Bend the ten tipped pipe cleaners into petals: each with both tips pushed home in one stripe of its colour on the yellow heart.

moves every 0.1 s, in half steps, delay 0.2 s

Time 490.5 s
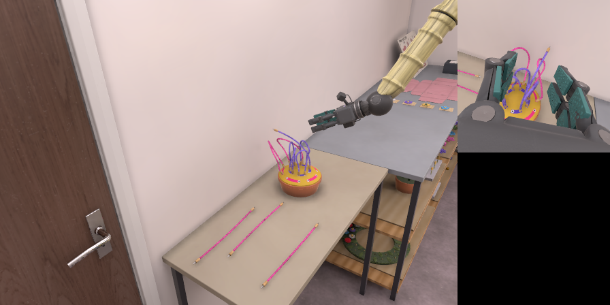C528 R570640561421547539551515585060e690520545

R435522532488508483500
R447518523491508486500
R465514519494506492500
R479508513
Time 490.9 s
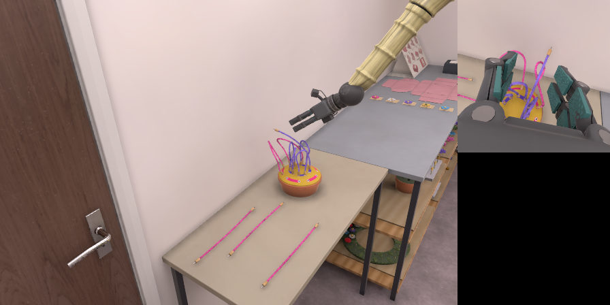C528 R554645570433563538560516579060e668515537

hold
R499500501
hold
hold
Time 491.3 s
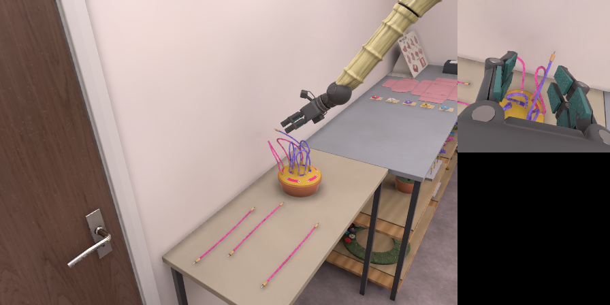C528 R551646572434564538561516578060e664515536

R501502499499500499500
hold
R500498500
hold
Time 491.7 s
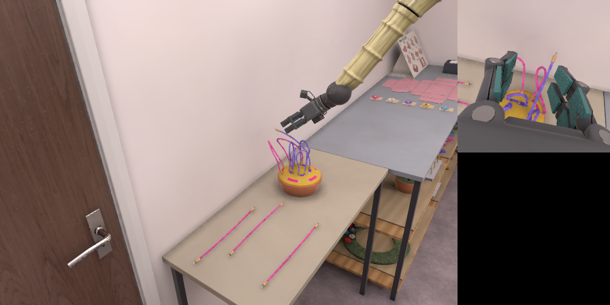C528 R551646572434565538561516578060e664515536

hold
hold
hold
hold
